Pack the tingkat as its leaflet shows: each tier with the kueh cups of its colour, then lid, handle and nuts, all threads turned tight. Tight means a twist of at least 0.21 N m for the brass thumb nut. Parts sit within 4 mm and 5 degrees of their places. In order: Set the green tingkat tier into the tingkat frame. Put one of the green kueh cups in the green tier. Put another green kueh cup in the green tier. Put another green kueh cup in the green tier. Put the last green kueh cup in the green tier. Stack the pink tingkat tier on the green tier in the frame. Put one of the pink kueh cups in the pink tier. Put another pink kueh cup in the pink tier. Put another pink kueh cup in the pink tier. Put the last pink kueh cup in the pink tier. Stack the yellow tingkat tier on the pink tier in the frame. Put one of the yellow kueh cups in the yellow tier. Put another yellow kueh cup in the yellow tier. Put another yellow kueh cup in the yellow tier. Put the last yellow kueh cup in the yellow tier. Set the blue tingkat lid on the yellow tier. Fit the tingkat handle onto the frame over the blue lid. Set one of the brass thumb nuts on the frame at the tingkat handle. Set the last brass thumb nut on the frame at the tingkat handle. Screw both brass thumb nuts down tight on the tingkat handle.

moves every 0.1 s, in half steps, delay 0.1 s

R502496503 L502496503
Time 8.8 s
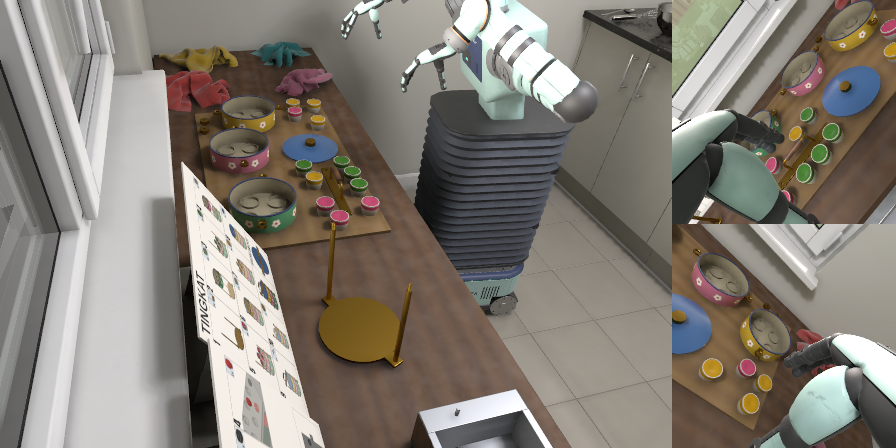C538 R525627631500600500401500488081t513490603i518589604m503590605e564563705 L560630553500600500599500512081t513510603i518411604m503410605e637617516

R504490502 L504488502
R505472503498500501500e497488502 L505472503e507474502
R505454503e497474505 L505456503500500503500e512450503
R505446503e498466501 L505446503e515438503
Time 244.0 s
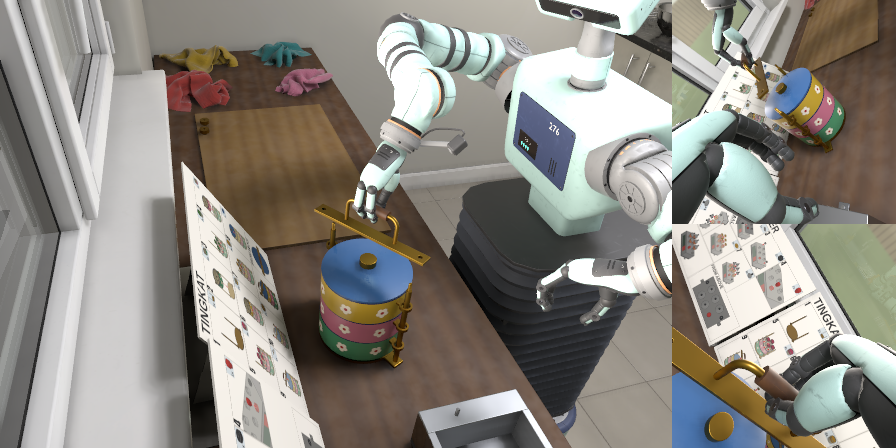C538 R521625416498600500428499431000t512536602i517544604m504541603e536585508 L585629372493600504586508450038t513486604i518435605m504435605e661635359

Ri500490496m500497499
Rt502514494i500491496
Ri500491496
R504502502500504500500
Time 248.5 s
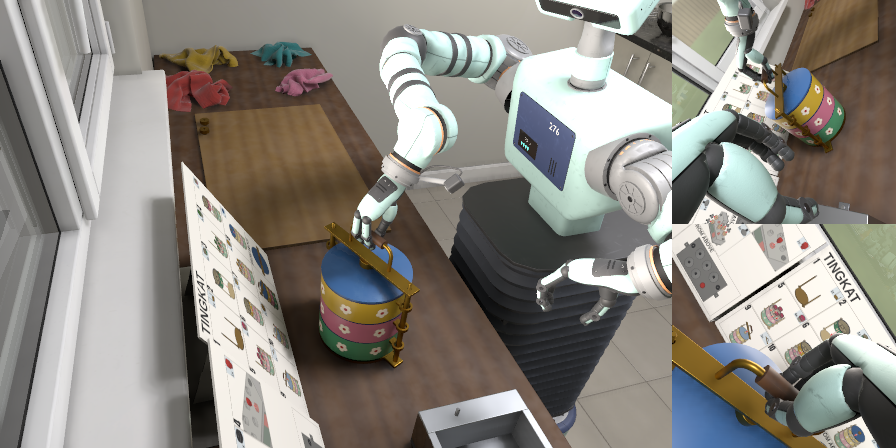C538 R522640417503600504416505446000t512535603i518546605m503542604e537589503 L585629372493600504586508450038t513486604i518435605m504435605e661635359

Rt500498500i500502500m500503500
Rt500494501i500506500m500508501
Rt500487501i500512500m500514501
Rt500481501i500516500m500517501
Ri500513500m500515501
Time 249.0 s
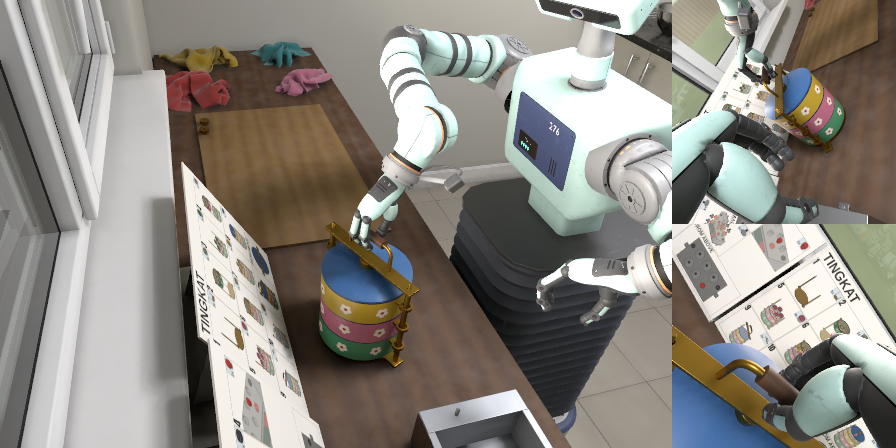C538 R522640417503600504416505446009t512529603i518552605m503550604e537589503 L585629372493600504586508450038t513486604i518435605m504435605e661635359

Rt501490501m500510501
R500494503
R501480504
R501462504i500501500
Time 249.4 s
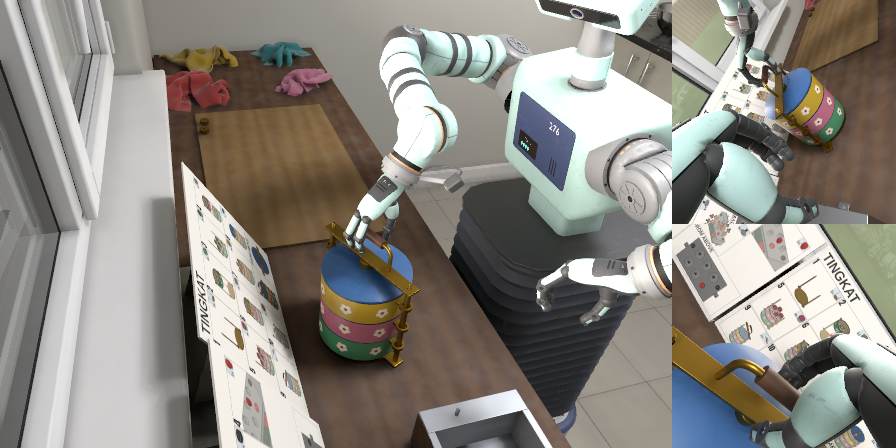C538 R522639417503600504416505446039t513514604i518565605m503565605e537589503 L585629372493600504586508450038t513486604i518435605m504435605e661635359

R496442508
R485432517498502501500
R460448539498504501500
R436472561500506500500
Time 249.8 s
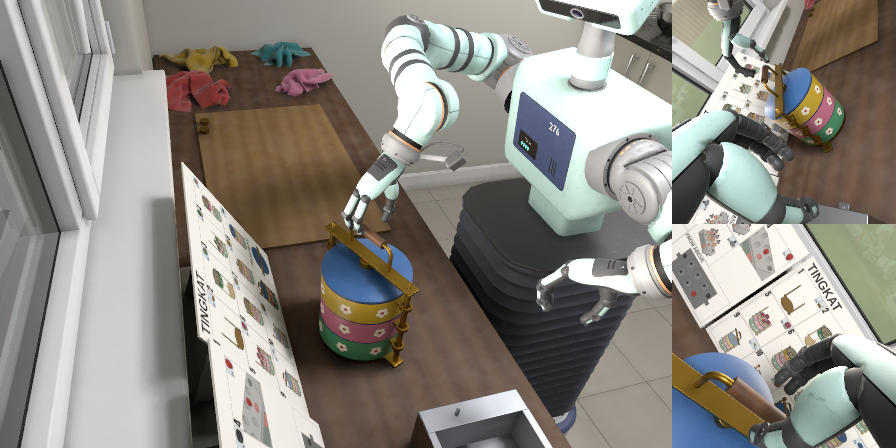C538 R520628418502600504416504446040t513513605i518565605m503565605e538584505 L585629372493600504586508450038t513486604i518435605m504435605e661635359

R426490571500508500500
R424498572498510501500
R425502569498510501500
R426504568498508501500
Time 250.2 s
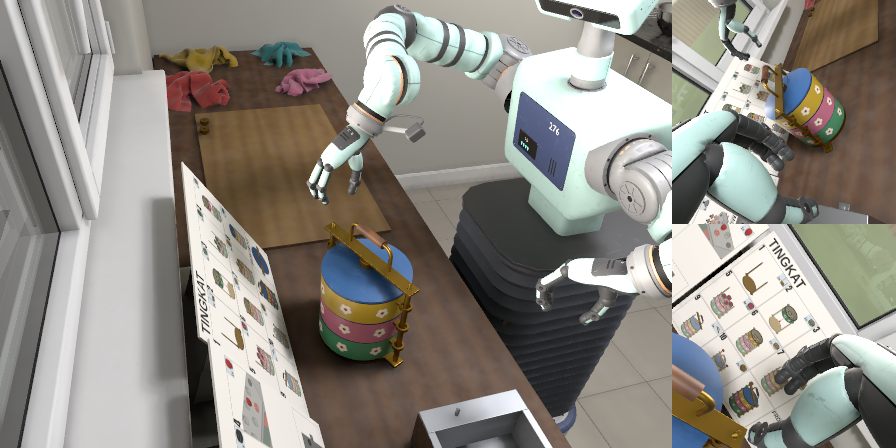C538 R504625432502600503413503451040t513513605i518565605m503565605e532584517 L585628372493600504586508450038t513486604i518435605m504435605e661635359

R426508568498508501500
R426514571498508501500
R427522570498508501500
R426528568500508503500
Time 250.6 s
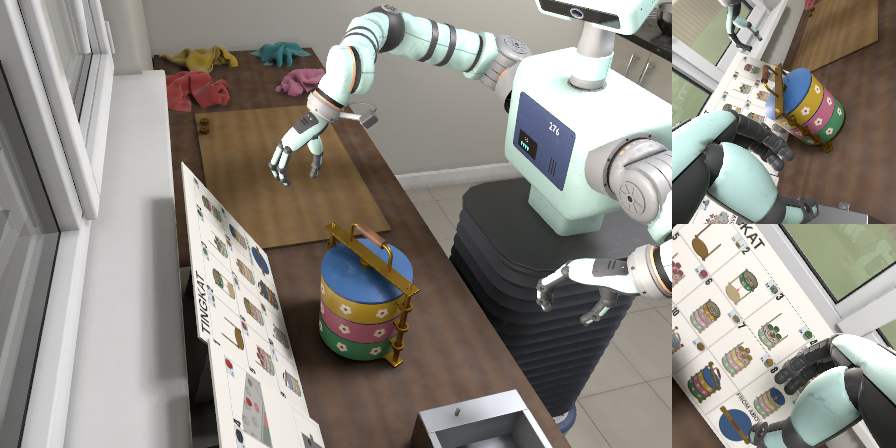C538 R488628447502600501410503457040t513513605i518565605m503565605e528588529 L585629372493600504586508450038t513486604i518435605m504435605e661635359

R428530567500510503500e491522527
R429532566498510501500
R431532564498508501500
R429532566500508503500
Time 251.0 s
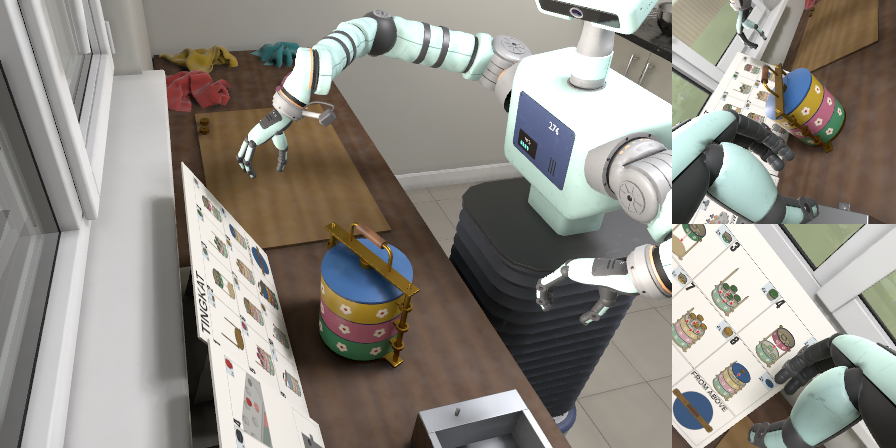C538 R471635462501600501407502463040t513513605i518565605m503565605e526594537 L585628372493600504586508450038t513486604i518435605m504435605e661635359

R429532566500508503500
R431532567498508501500
R432534566498508501500
R436542561500508503500
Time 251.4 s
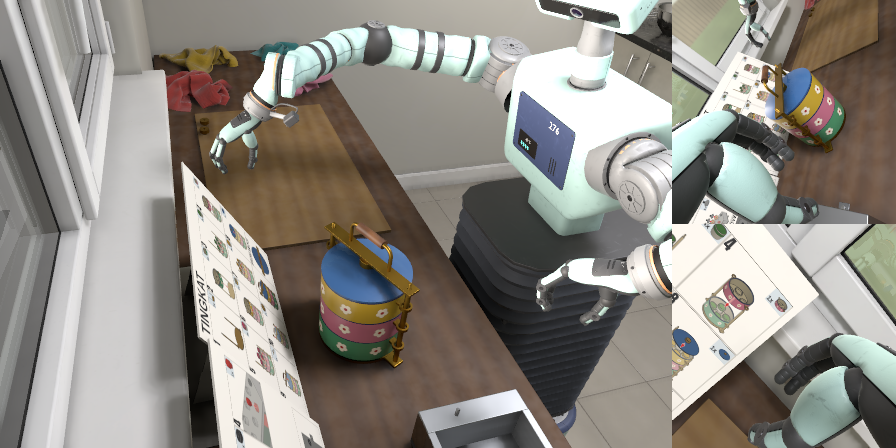C538 R455643476501600500405501469040t513513605i518565605m503565605e525601541 L585628372493600504586508450038t513486604i518435605m504435605e661635359

R452562545
R469580529501504502500
R487582515
R498574507
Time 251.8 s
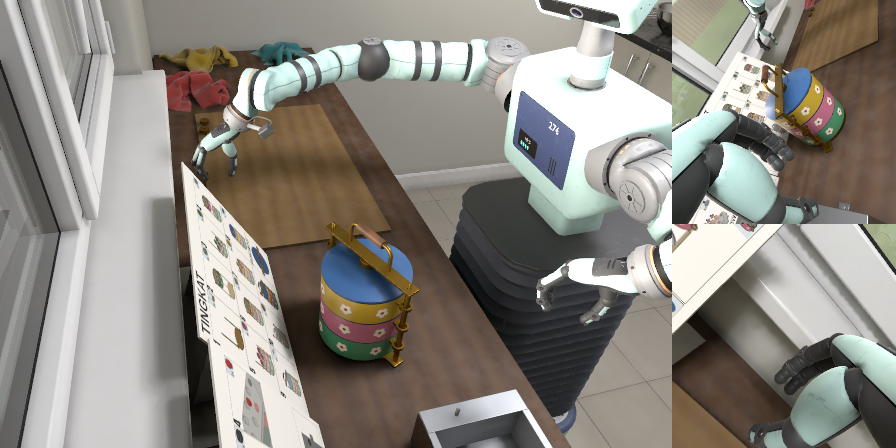C538 R444657486501600500404501473040t513513605i518565605m503565605e525610538 L585628372493600504586508450038t513486604i518435605m504435605e661635359

R502556503498500501500
R504536502
R504518502
hold
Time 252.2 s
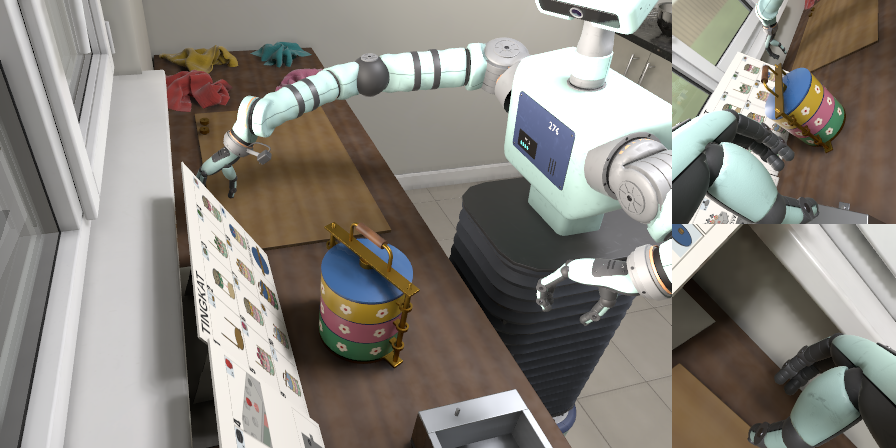C538 R443671487500600500404500473040t513513605i518565605m503565605e525617537 L585628372493600504586508450038t513486604i518435605m504435605e661635359

hold
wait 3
R504496502
hold
hold
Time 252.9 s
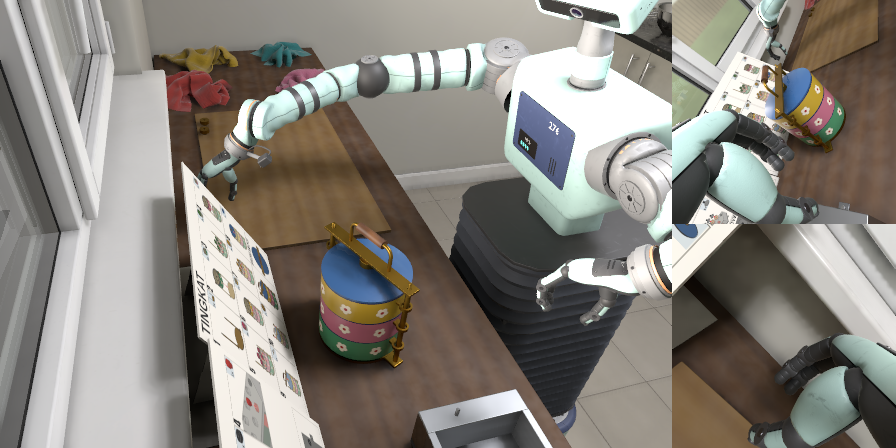C538 R443672486500600500404500473040t513513605i518565605m503565605e525618536 L585629372493600504586508450038t513486604i518435605m504435605e661635359

hold
B500498500
B500492500
B500483500
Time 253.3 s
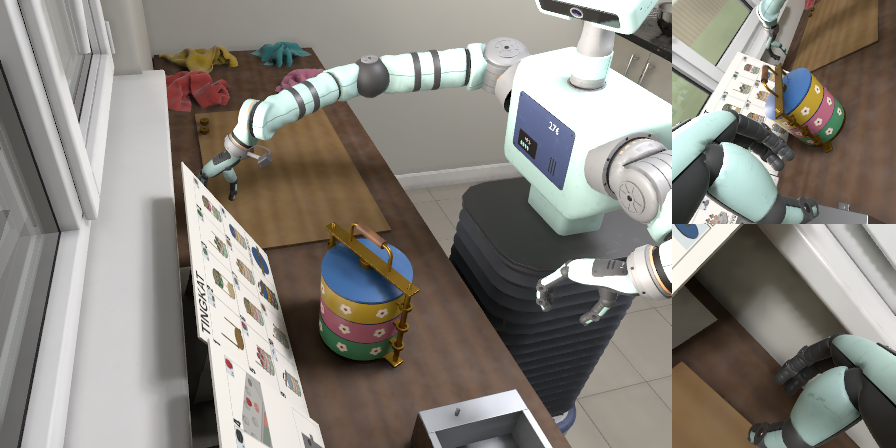C538 R443671487500600500404500473040t513513605i518565605m503565605e525618537 L585629372493600504586509450038t513486604i518435605m504435605e661635359

B500474500
B500465500
B500458500
B500451500
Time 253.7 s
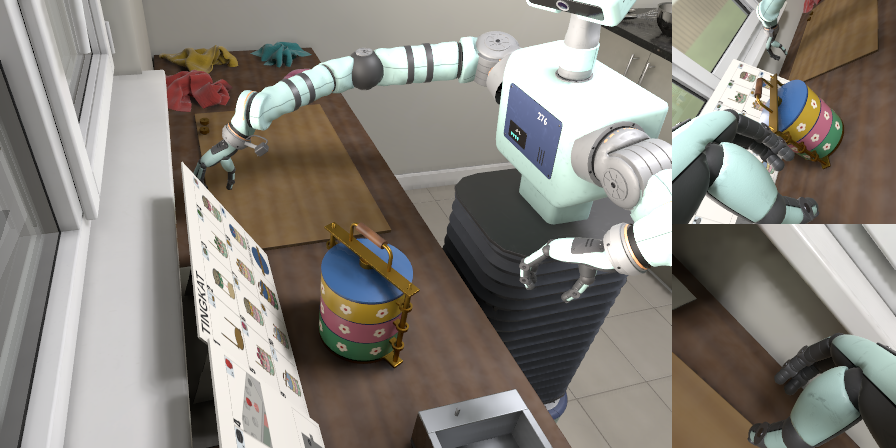C538 R440671499500600500404500473040t513513605i518565605m503565605e522618548 L582629385493600504586508450038t513486604i518435605m504435605e658635370

B500445500
B501440500
R502496503 B501437499
B500434499
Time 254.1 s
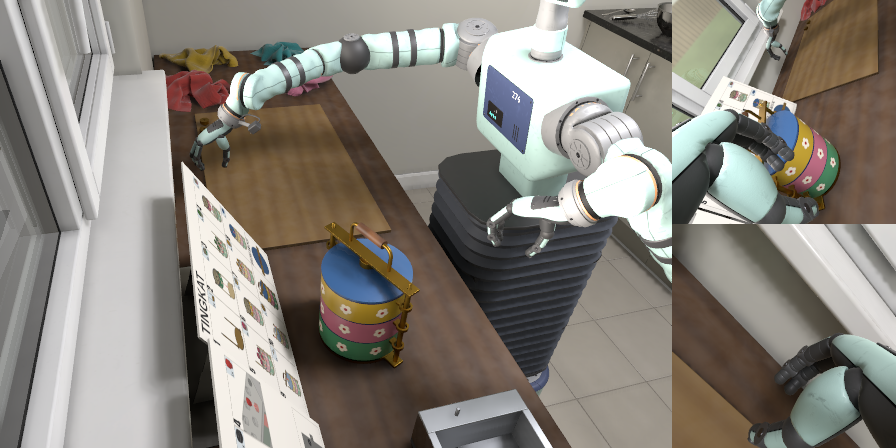C538 R433671523500600500404500473040t513513605i518565605m503565605e516618570 L575629409493600504586509450038t513486604i518435605m504435605e652635393

B500432500
B500431500
B500432500
B500435500
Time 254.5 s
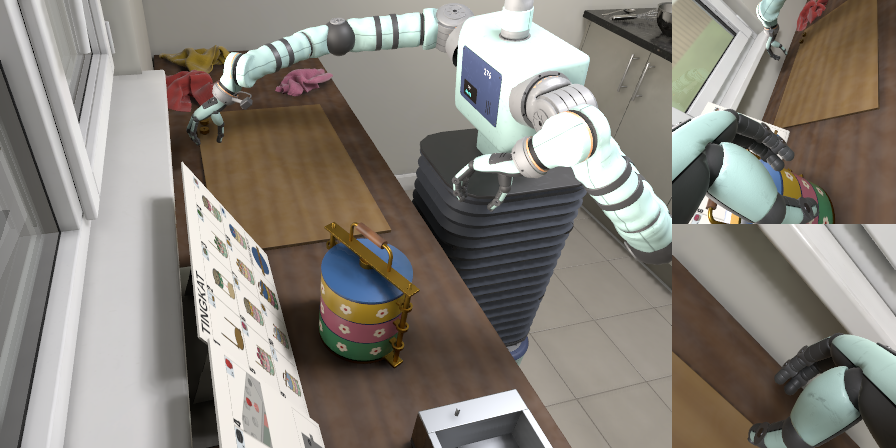C538 R425671553500600500404500473040t513513605i518565605m503565605e508618599 L567628438493600504586508450038t513486604i518435605m504435605e644635422

B500438499
B500442499
B500448500
B500454500
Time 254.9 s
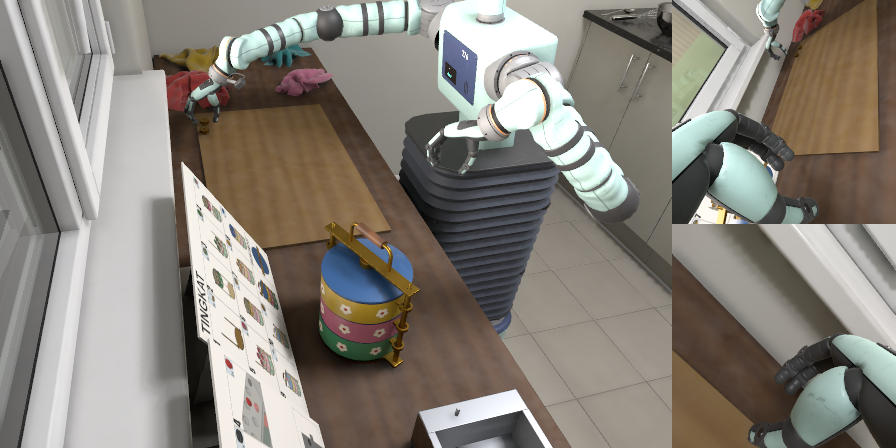C538 R417672579500600499404500473040t513513605i518565605m503565605e501618626 L559628464493600504586508450038t513486604i518435605m504435605e636635448

B501461500
B501469500
B500478500
B500487500
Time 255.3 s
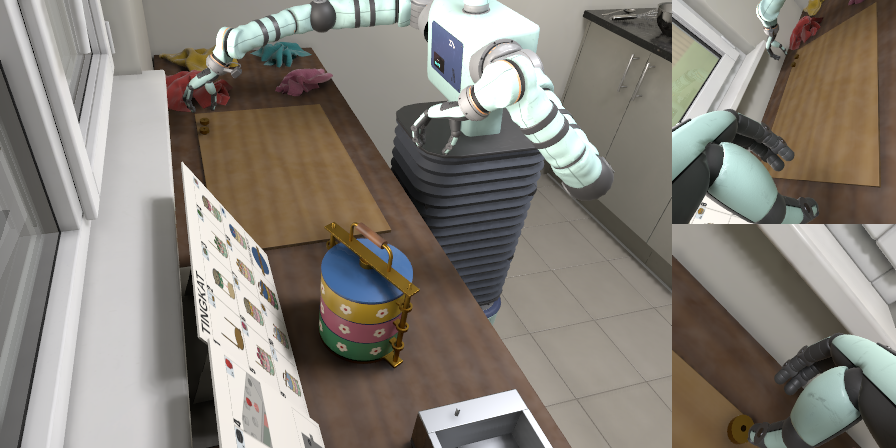C538 R413672595500600499404500473040t513513605i518565605m503565605e496618643 L554628480493600504586508450038t513486604i518435605m504435605e631635465

hold
hold
hold
hold
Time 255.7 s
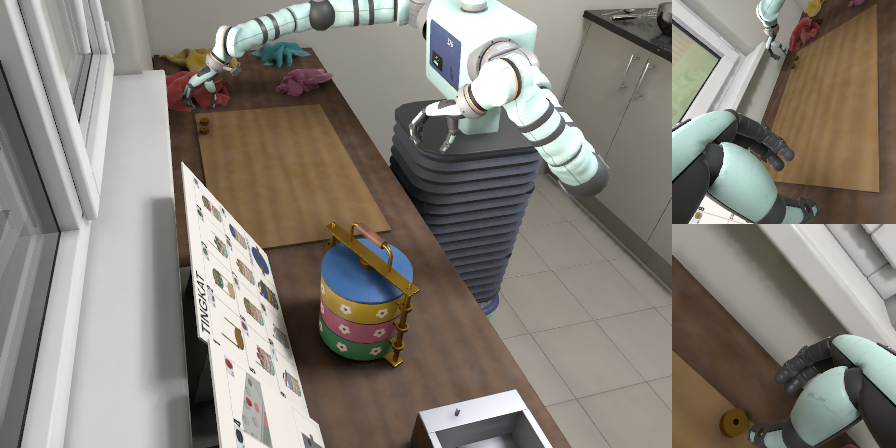C538 R413671596500600500404500473040t513513605i518565605m503565605e495618646 L554629481493600504586508450038t513486604i518435605m504435605e630635469

hold
R502500506t500501500m500499500
R501512507i500499501
R501526507
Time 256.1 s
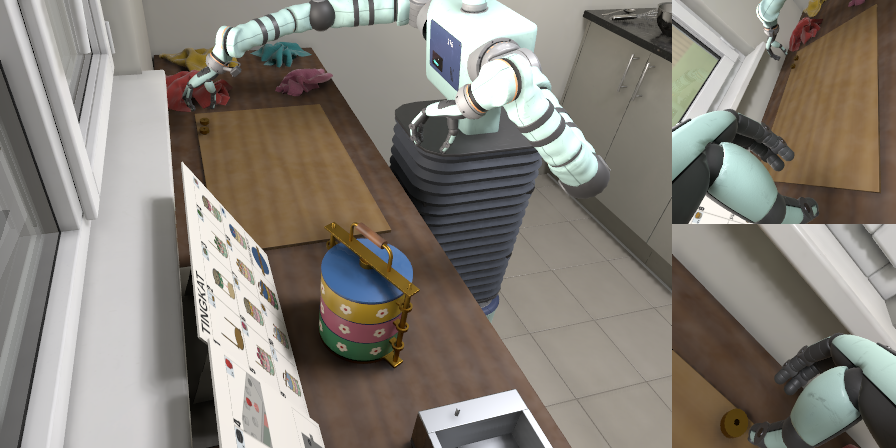C538 R412672596500600499404500473039t513513605i518566605m503565605e495618646 L554628482493600504586508450038t513486604i518435605m504435605e630635468

R499542506i500499500
R499552506
R501552507
R502546506
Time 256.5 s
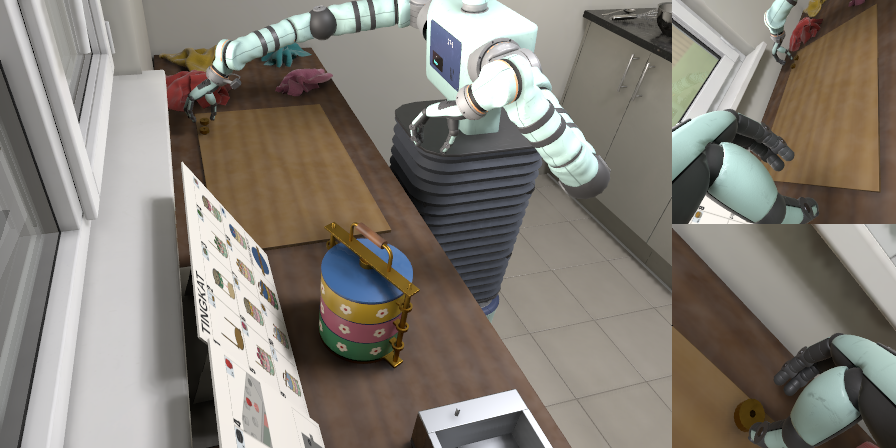C538 R412682597500600500404500473038t513514605i518564605m503565605e496623643 L554629481493600504586508450038t513486604i518435605m504435605e630635468

R504538502
R504528502
R504514502
hold
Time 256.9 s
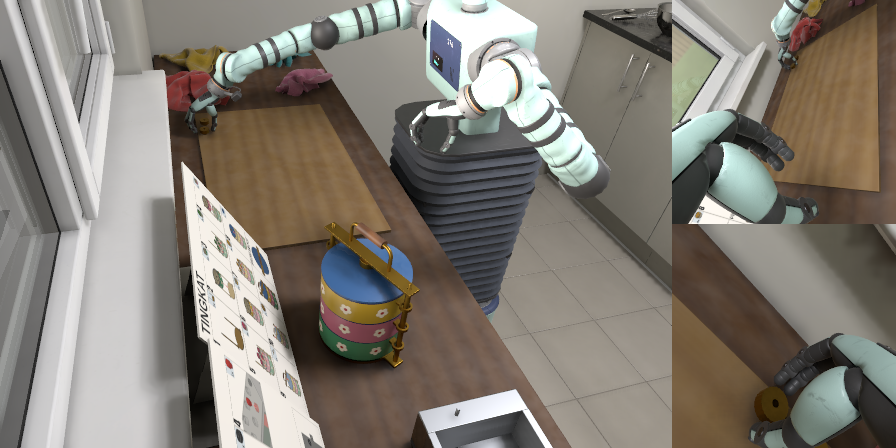C538 R412691597500600500404500473038t513514605i518564605m503565605e498628637 L554629481493600504586508450038t513486604i518435605m504435605e630635468

hold
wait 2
Rt500503500i500498500m500497500
Rt500505500i500495500m500495500
Rt500505500m500495500
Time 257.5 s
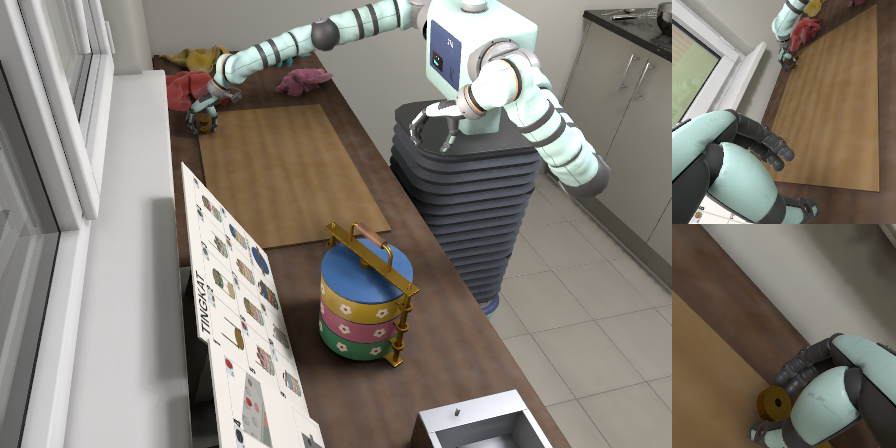C538 R412691597500600500404500473036t513515605i518564605m503563605e498629636 L554628481493600504586508450038t513486604i518435605m504435605e630635468

Rt500505500i500496500m500494500
Rt500505500i500496500m500495500
Rt500505500i500496500m500494500
Rt500505500i500496500m500494500
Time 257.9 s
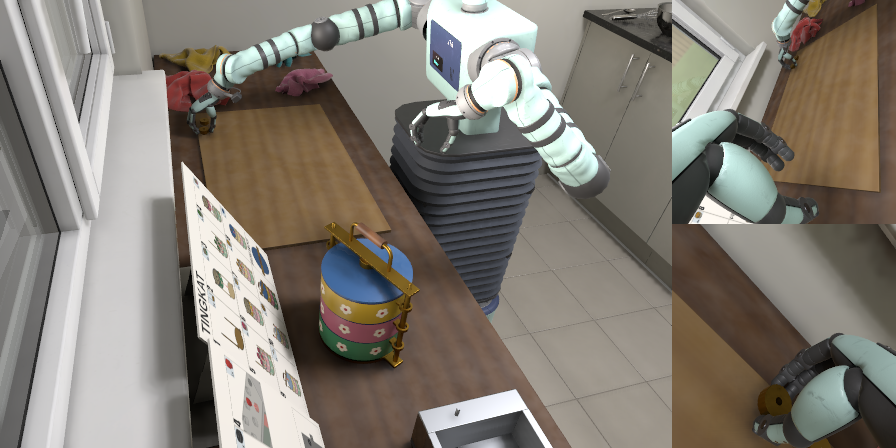C538 R412691597500600500404500473025t513520605i518558605m503557606e498629636 L554628481493600504586508450038t513486604i518435605m504435605e630635468

Rt500503499i500499500m500499499
Rt500509498i500496499m501498499
Rt501514496i500493498m501497498
R505494503t501514496i500492498m500496498
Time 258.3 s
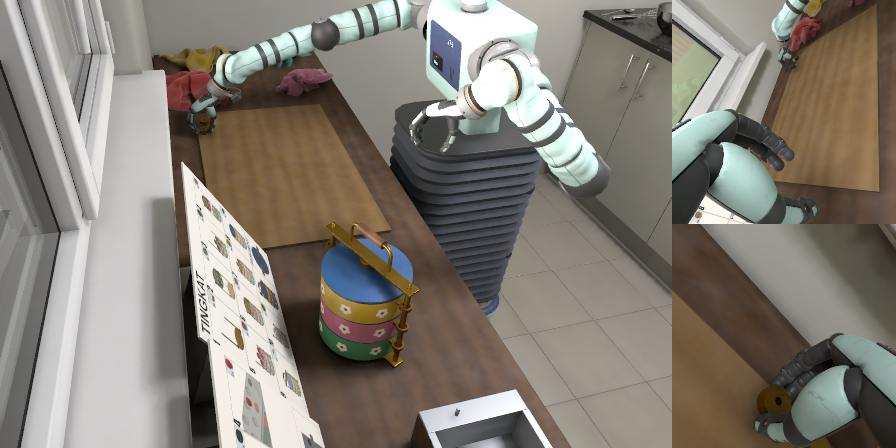C538 R411691597500600500404500473022t513522605i518557605m503556606e498629636 L554629481493600504586508450038t513486604i518435605m504435605e630635468

R504478502t501515496i500491498m500494498
R504458502
R507434502500498500500
R512414499500496500500
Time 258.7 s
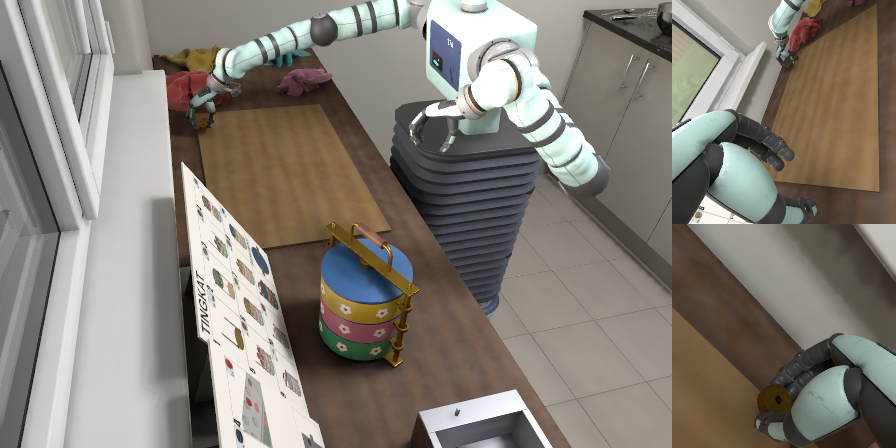C538 R412685597500600500404500473021t513523605i518557605m503555605e497627639 L554629481493600504586508450038t513486604i518435605m504435605e630635468

R523404487500492500500e488446537
R536404472500484500500e492446532
R554418455500476500500e495458527
R565434444500470500500e496470518
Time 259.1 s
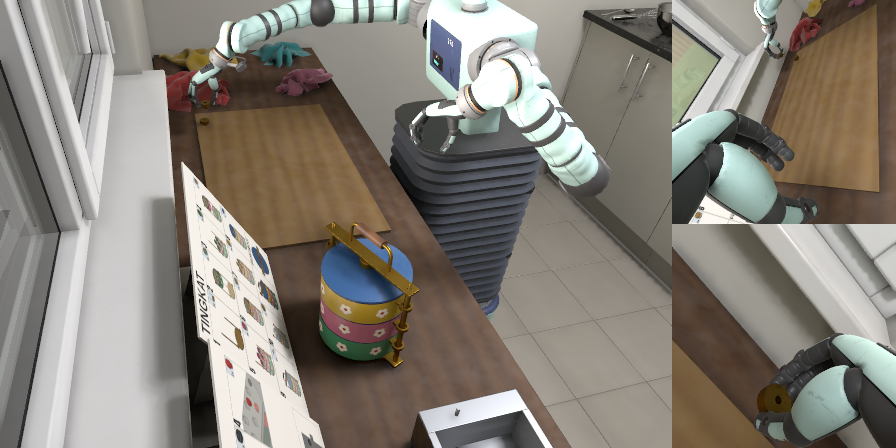C538 R417666592499600500406499465021t513522605i518557605m503555605e495615649 L554628481493600504586508450038t513486604i518435605m504435605e630635469

R570442437499468498500e498474507
R572446436499466498500
R572446436499466498500
R572444436500466497500
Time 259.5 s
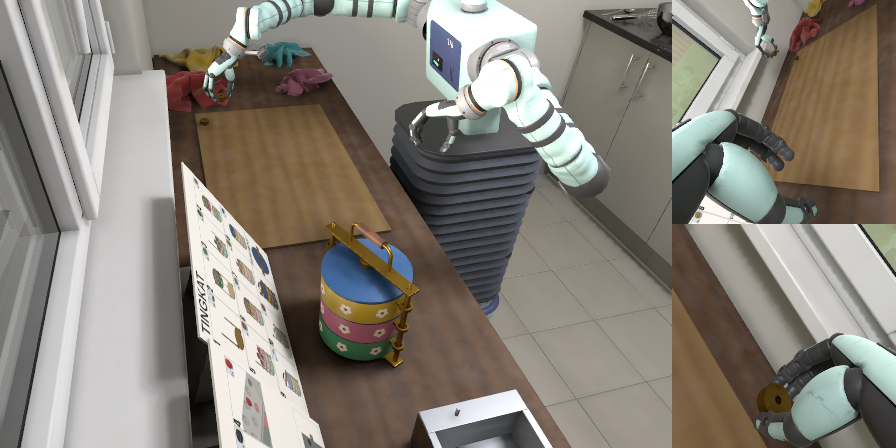C538 R432654578499600500418499443021t513522605i518557605m503555605e494609653 L554629481493600504586508450038t513486604i518435605m504435605e630635468

R573446435500466497500
R573446435499466498500
R572446436499466498500
R572446436500466500500
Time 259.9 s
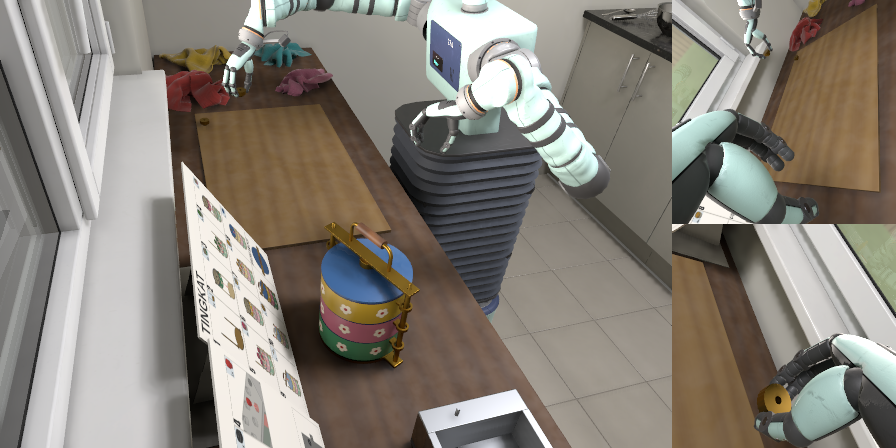C538 R448642563500600500435500424021t513522605i518557605m503555605e494604649 L554629481493600504586508450038t513486604i518435605m504435605e630635468

R573448438500466500500
R573450438499466498500
R573454435499466498500
R575460434499464498500
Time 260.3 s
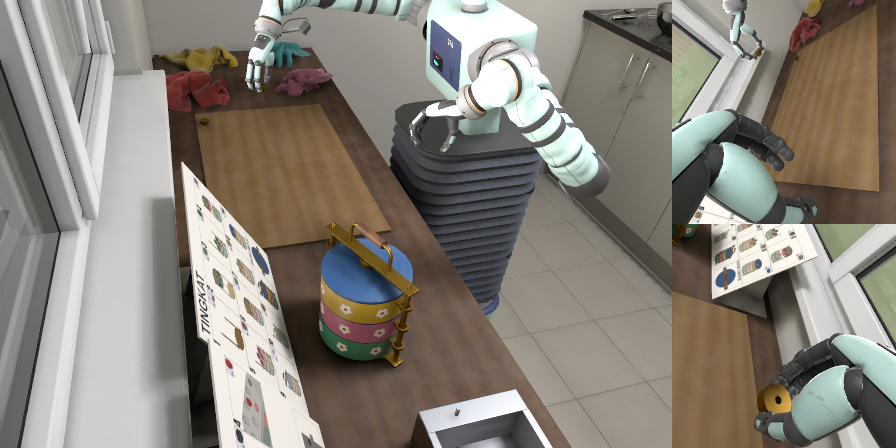C538 R463632548500600501457500410021t513522605i518557605m503555605e495600640 L554628481493600504586508450038t513486604i518435605m504435605e630635468

R577466432500464500500
R578472431498464501500e520488438
R579482433497464500500
R579488433499464498500
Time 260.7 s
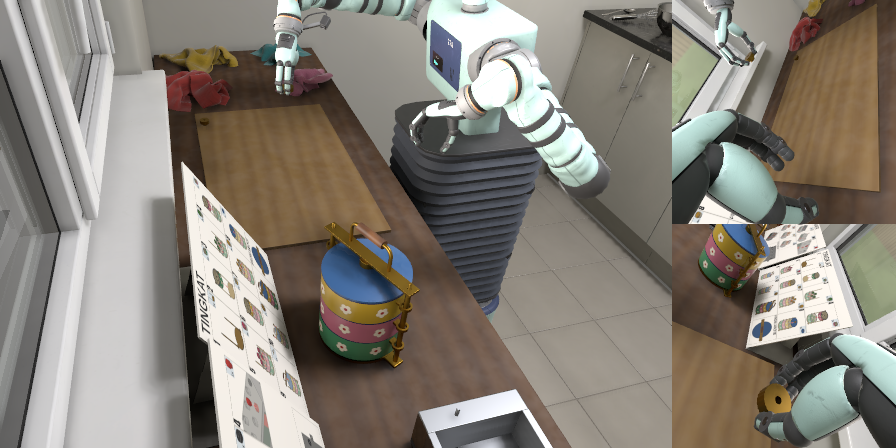C538 R480625532499600500484500401021t513522605i518557605m503555605e499597627 L554628481493600504586508450038t513486604i518435605m504435605e630635468

R578492431500464500500
R578496431498464501500
R572498436498466501500
R564496445500470500500
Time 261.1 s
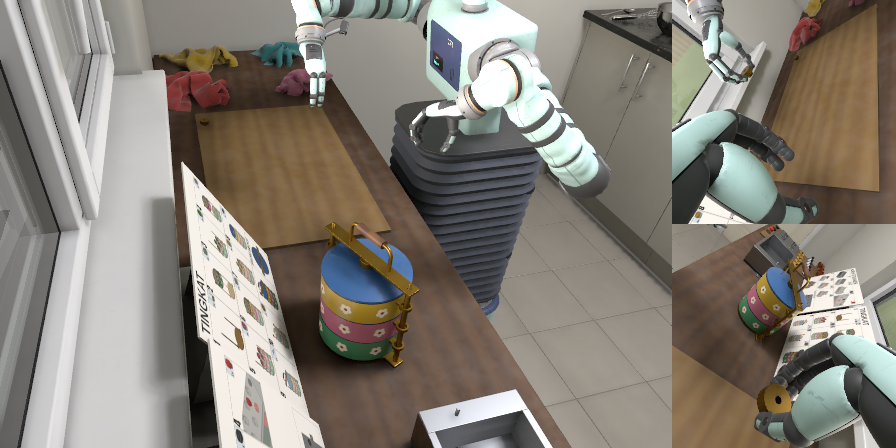C538 R497625516500600500512500401021t513522605i518557605m503555605e506597611 L554629481493600504586508450038t513486604i518435605m504435605e630635468

R550496460499478498500
R534496476497486500500i499490497
R515498490498492501500
R506496501
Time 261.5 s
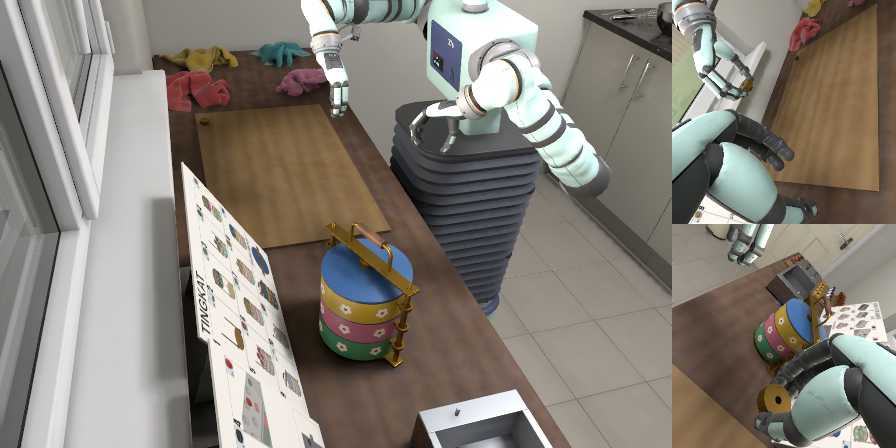C538 R506625507500600500527500404021t513522605i518557605m503555605e515597599 L554629481493600504586508450038t513486604i518435605m504435605e630635468

hold
hold
hold
hold
B500502500
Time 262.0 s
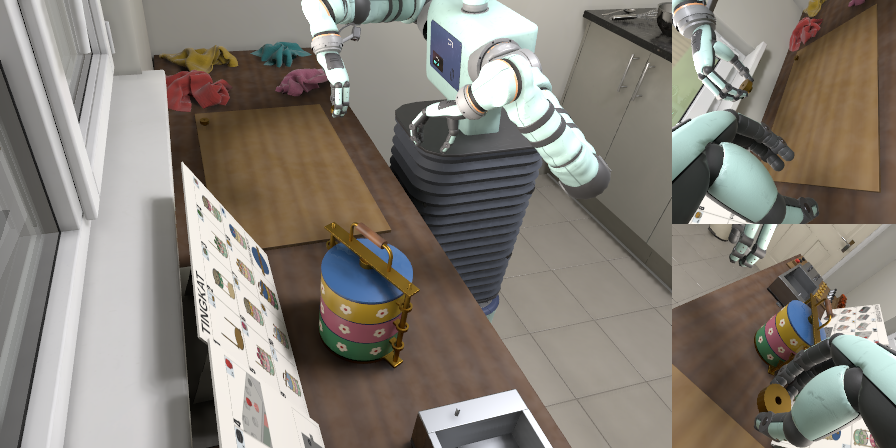C538 R506625507500600500527500404021t513522605i518556605m503555605e516597598 L554628481493600504586508450038t513486604i518435605m504435605e630635468

B500508500
B500516500
B500525500
B500533500
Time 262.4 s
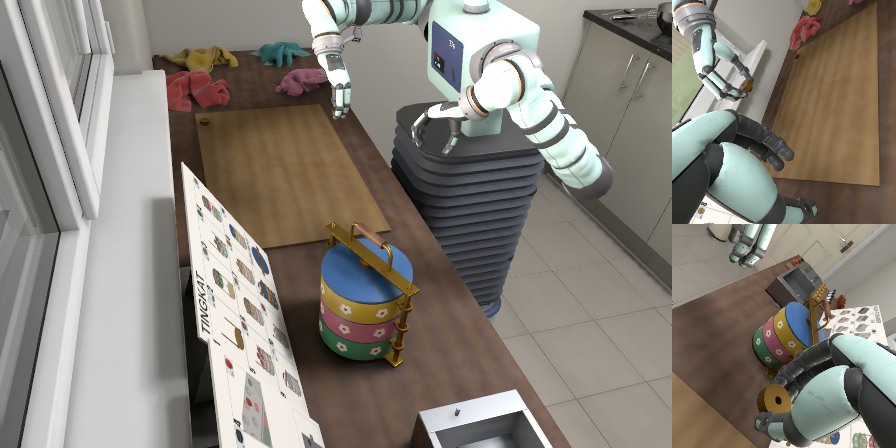C538 R507624504500600500527500404021t513522605i518556605m503555605e517597594 L555628478493600504586508450038t513486604i518435605m504435605e631635465

B500540500
B499547500
B499552499
B500557499
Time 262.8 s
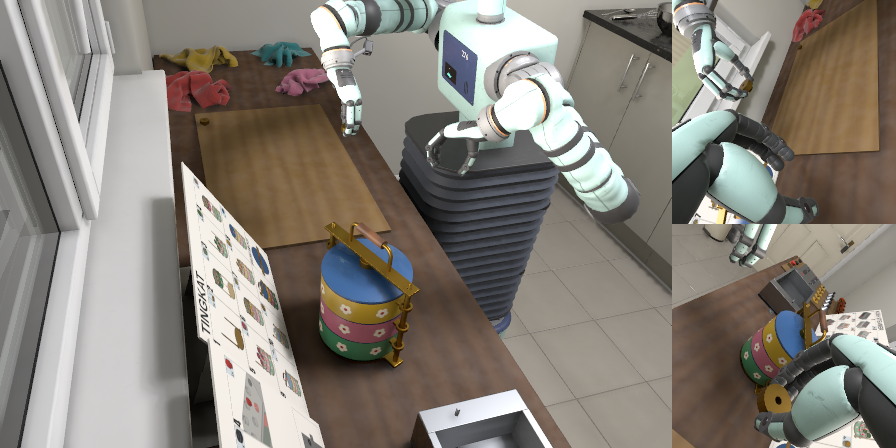C538 R513625485500600500527500404021t513522605i518556605m503555605e522597578 L561628459493600504586508450038t513486604i518435605m504435605e636635448

B500561500
B500564500
B500566500
B499566500
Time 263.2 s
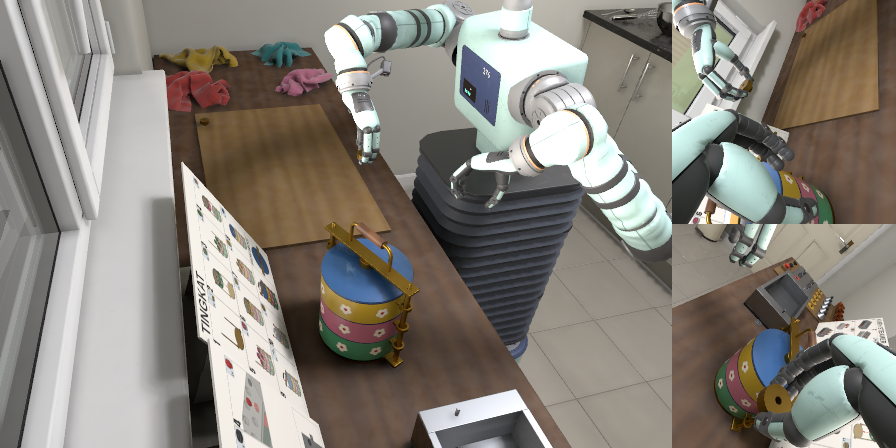C538 R520625458500600500527500404021t513522605i518556605m503555605e529597552 L568629432493600504586508450038t513486604i518435605m504435605e643635423

B499565500
B500564500
B500562500
B500558500
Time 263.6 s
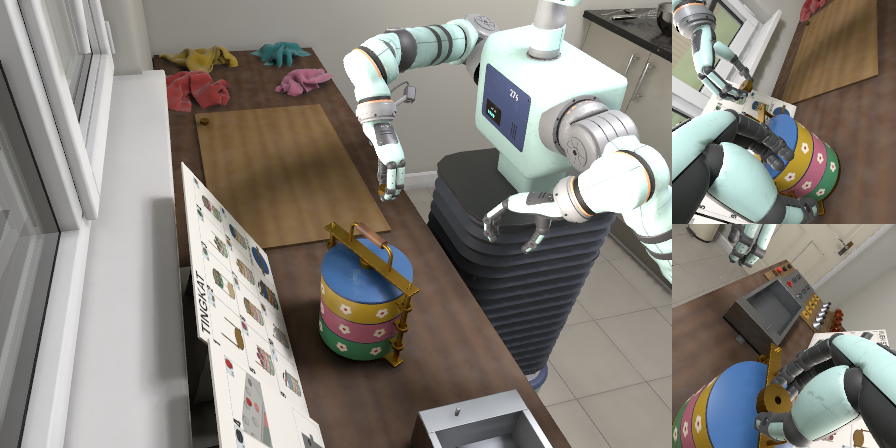C538 R528625430500600500527500404021t513522605i518556605m503555605e536597524 L576628404493600504586508450038t513486604i518435605m504435605e651635395

B500552500
B500546500
Rt502514496 B499540499
B499533499
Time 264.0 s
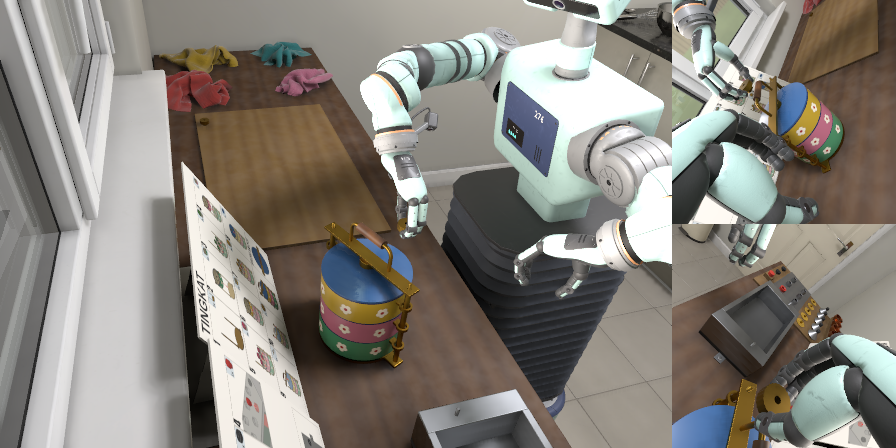C538 R533625408500600500527500404021t513522605i518556605m503555605e542597502 L582629382493600504586509450038t513486604i518435605m504435605e657634372

B500525500
B500517500
B500509500
hold
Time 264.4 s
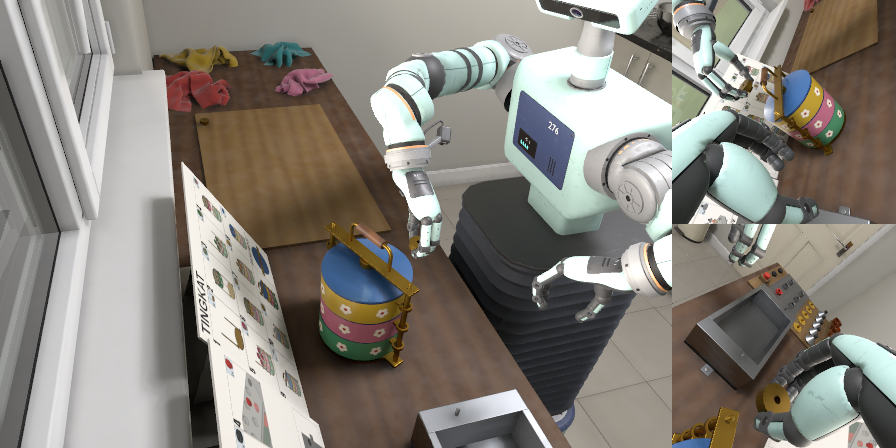C538 R536625399500600500527500404021t514522605i518556605m503554605e545597491 L584629373493600505586509450038t513486604i518435605m504435605e660634360

R502496509
hold
hold
hold
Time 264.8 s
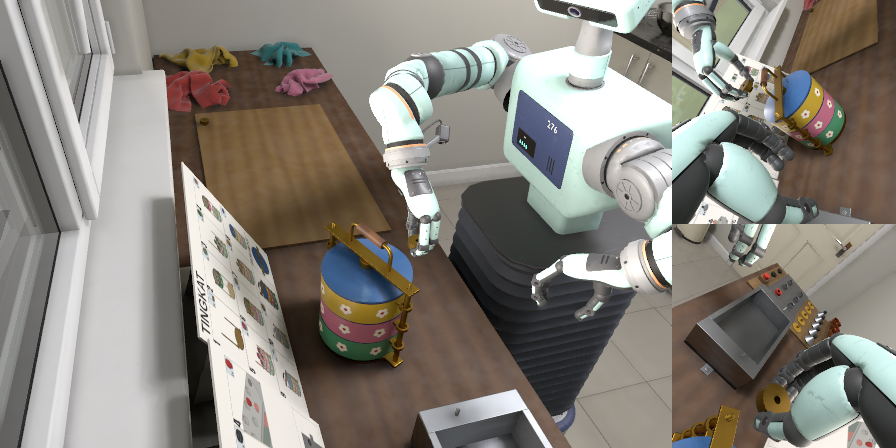C538 R536625400500600500527500404021t514522605i518556605m503554605e546597490 L584628374493600504586508450038t513486604i518435605m504435605e660635360

hold
hold
hold
R502508503
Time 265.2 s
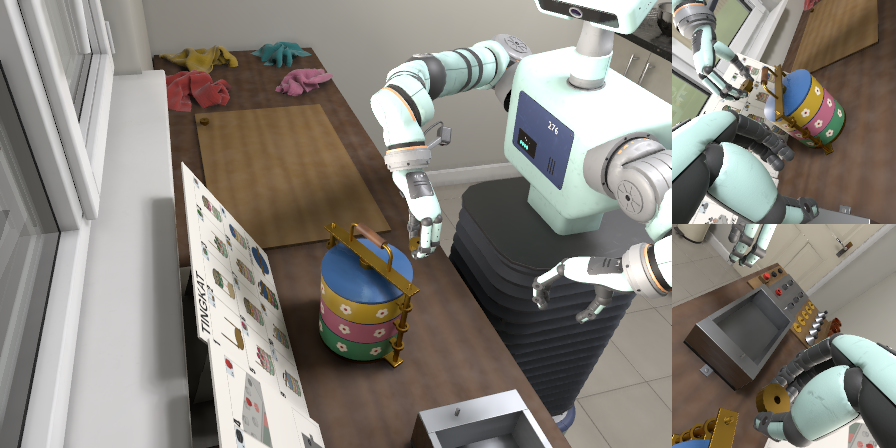C538 R536625399500600500527500404021t514522605i518556605m503554605e546597490 L584629373493600504586508450038t513486604i518435605m504435605e660635360

R505520496
R505530496
R503536500
R501532504
